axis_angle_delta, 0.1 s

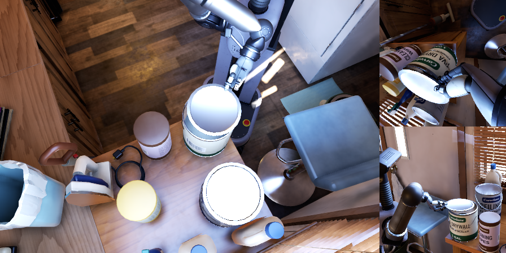R 369 -8 204, 98 -18 0, 0 0 -100, 0, tips 12 32 104, 20 43 106, 6 44 104, -8 34 50. Camera 816 22 1006, -34 -11 -93, -34 94 1

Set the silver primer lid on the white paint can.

position: 0.4 1.0 3.8; rotation: -0.49 -0.80 -0.34 0.1; thumb: 0.6 3.4 -1.9; index: -0.6 -1.8 -0.9; middle: -0.2 -1.4 -0.8; ring: 0.0 0.0 -0.1
